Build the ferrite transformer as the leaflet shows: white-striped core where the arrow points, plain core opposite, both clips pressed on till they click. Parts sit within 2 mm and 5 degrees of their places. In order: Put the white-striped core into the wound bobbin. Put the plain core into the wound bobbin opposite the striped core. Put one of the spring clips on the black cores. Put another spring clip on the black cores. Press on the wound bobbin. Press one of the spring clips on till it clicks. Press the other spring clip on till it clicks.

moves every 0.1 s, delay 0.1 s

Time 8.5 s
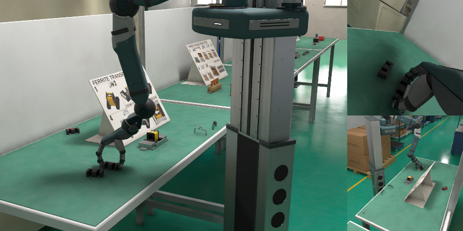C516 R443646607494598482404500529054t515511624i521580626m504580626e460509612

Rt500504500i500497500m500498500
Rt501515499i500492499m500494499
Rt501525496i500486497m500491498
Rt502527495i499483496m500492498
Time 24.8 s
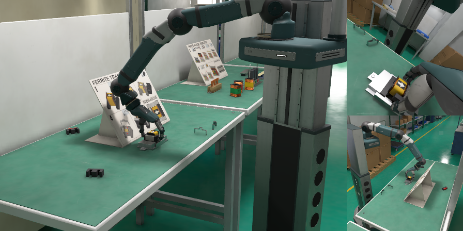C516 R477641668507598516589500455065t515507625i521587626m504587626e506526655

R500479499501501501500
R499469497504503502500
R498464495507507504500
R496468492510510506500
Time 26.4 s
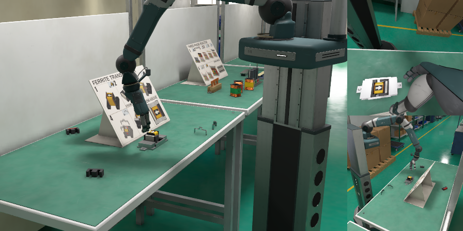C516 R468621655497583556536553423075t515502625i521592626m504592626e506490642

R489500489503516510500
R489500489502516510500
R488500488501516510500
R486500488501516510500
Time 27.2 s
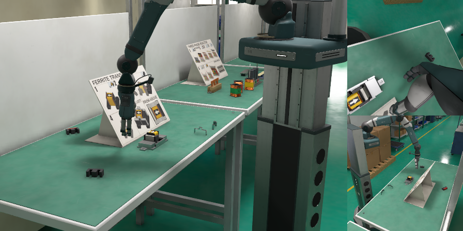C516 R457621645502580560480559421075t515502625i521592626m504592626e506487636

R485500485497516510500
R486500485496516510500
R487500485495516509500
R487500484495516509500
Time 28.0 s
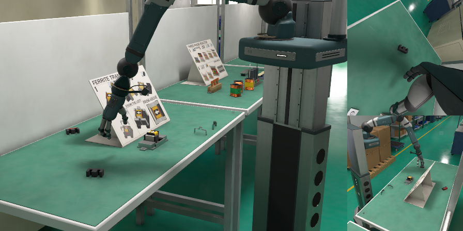C516 R445622632506589546433537436075t515502625i521592626m504592626e506488631

R491505481492516506500
R493506481491516505500
R494507482491515505500
R494508481490515505500
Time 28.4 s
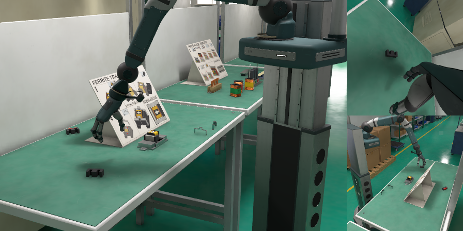C516 R442624624508594533417524450075t515502625i521592626m504592626e505491628

R494508481490516504500
R493507481489516504500
R494507481489515504500
R494507481489515503500
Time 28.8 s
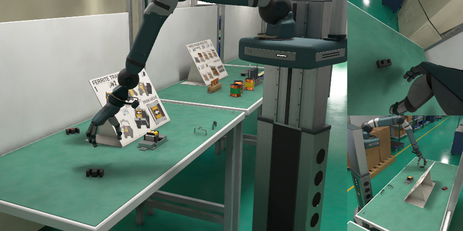C516 R439628616508598517406513468075t515502625i521592626m504592626e505495625

R494506481489515503500
R494506481488514503500
R494505481488514504500
R494505482488514503500
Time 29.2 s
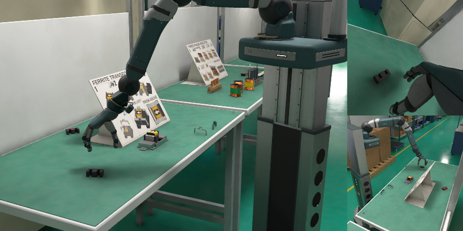C516 R436630607505600499401505488075t515502625i521592626m504592626e504499622

R494505483488514502500
R494504484488513502500
R496503485489511502500
R497502488492508502500
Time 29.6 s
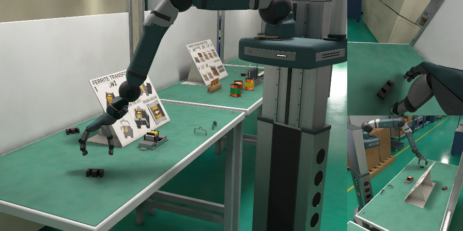C516 R433632600500598481400501507075t515502625i521592626m504592626e504503619

R498501492494506502500
R499501496
R500501499499501500500
hold
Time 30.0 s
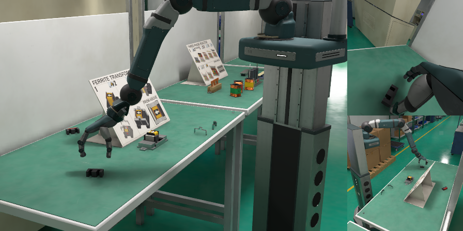C516 R432632596496596474401500514075t515502625i521592626m504592626e504505618

hold
hold
R500506496
R500514492500499500500
R499521490500498500500
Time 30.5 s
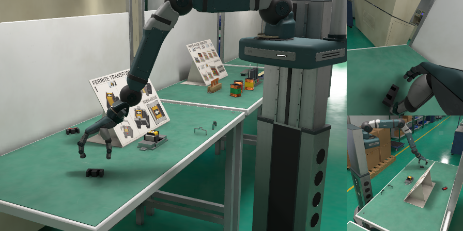C516 R432634595497596474401500514075t515502625i521592626m504592626e504506618

R499523490t500504500i500497500m500495500
R500521492
R500517495500499501500t500504500m500495500
R500512497t500504500i500497500
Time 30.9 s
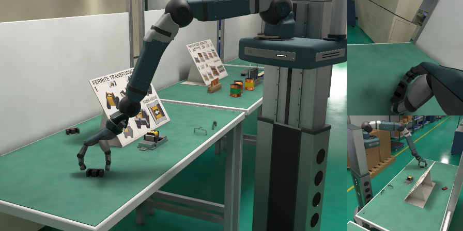C516 R432643592497596473401500512068t515505625i521589626m504588626e505516616

R500508498
Ri500497500
Rt500502500i500500499m500498500
Rt500508500i500497500m500496499
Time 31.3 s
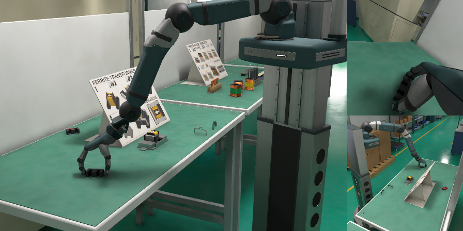C516 R432646591497596473401500511063t515508625i521586626m504586626e505520615

Rt500504500i500496500m500495500
Rt500504500i500495500m500495500
Rt500503500i500496500m500495500
Ri500495500m500500499
Rt500499500i500495500m500501500
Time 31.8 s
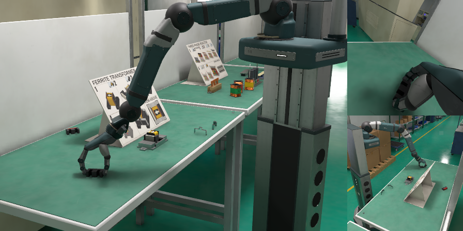C516 R432646591497596473401500511053t515513625i521581626m504580625e505520615

Rt500504500i500498500m500498500
Rt501515498i500492499m500494499
Rt501525495i500486497m500491498
Rt502527494i500484497m500491498
Rt502527494i499482497m500489498
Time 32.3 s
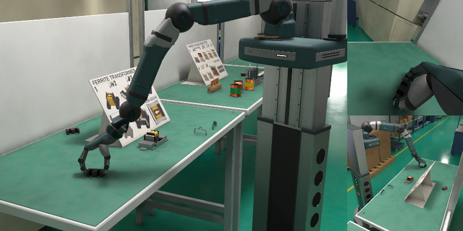C516 R432646591497596473401500511050t515515624i521579625m504580625e505520615

hold
hold
hold
R500490501
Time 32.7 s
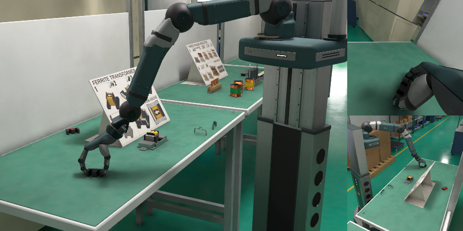C516 R432646591497596473401500511049t516515624i521579625m503579625e505520615

R501478502500501501500
R504466507499501503500
R507460513499502506500
R513459523498504509500
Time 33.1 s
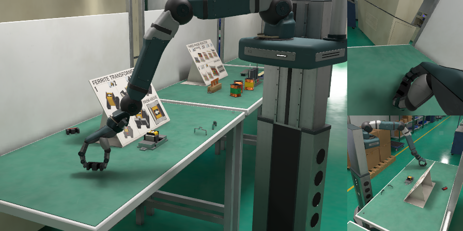C516 R432638592494596473401498512049t516515624i521579625m503579625e505511616

R519462531497505512500
R525469537498506512500
R528477541499507509500
R531487543499508504500
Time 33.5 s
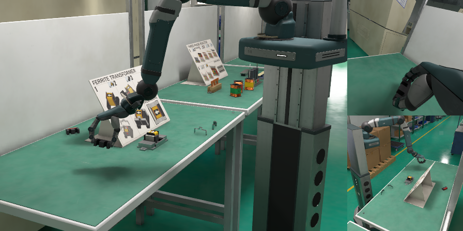C516 R439622604478593471403482519049t516515624i521579625m503579625e505495622

R532494542500508500500
R531496538501507499500
R527494532501506499500t501527494
R522494525500505498500
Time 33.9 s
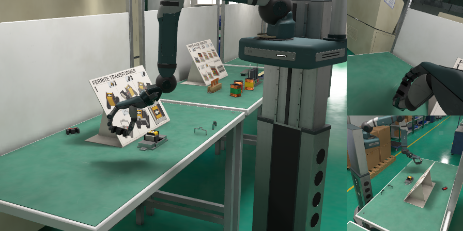C516 R452618621471592473407479529049t516515624i521579625m503579625e506489631

R516495518500504499500
R510498510500502499500
hold
hold
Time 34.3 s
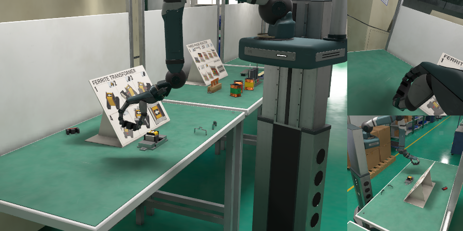C516 R460616629471592475408480534049t515515624i521579625m503579625e507486635

hold
B499500500
B492500497
B479500492
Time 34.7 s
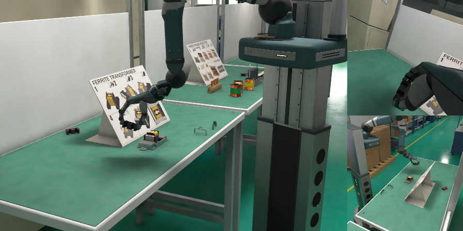C516 R460616629472593475408481534049t515515624i521579625m503579625e507486635

B464500486
B451501482
R502498502 B443501478
B440501478
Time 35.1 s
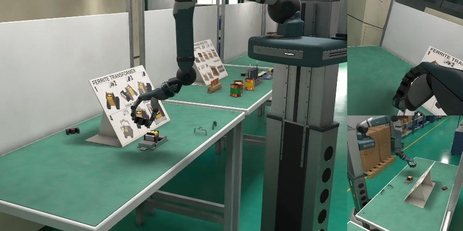C516 R472616646471593477410481538049t515515624i521579625m503579625e517486647

B441501479
B447501481
B458501484
Rt500527494m501489498 B471500490
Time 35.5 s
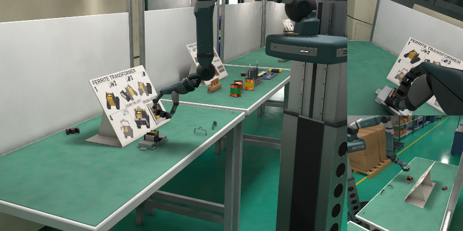C516 R491615668469593478412481544049t515515624i521579625m503579625e536485668

B487500496
hold
hold
hold
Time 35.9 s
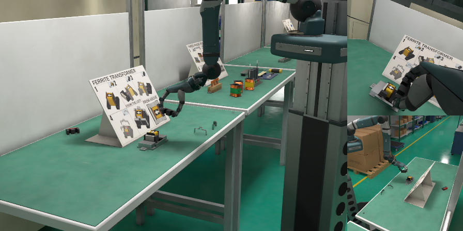C516 R495616673469593479413481545049t514515624i521579625m504579625e543485674

R501499501
hold
hold
R494503502500500498500
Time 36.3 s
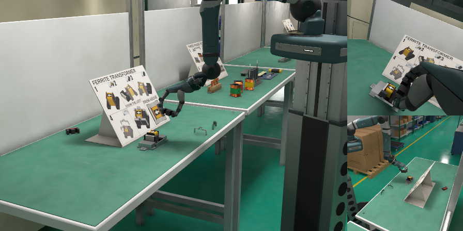C516 R495616673469593479413481545049t514515624i521579625m504579625e542485674

R489507506500500495500
R483511510500501492500
R479514512500501490500
R478518513500501489500
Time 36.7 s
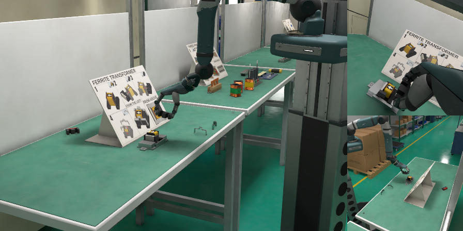C516 R489619675476595479412488545049t514515624i521579625m504579625e542486675

R480521513500501489500
R486521509500501493500t503527494
R494520504
R498520500500500500500
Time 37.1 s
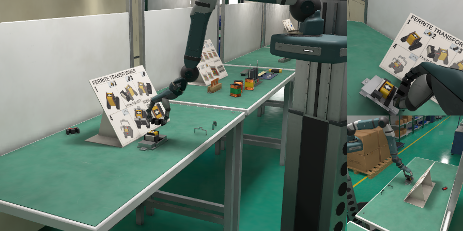C516 R483629679489597478411500546049t515515624i521579625m504579625e541493677

R498520498
R498516497
R499510498500500500500
R500504499
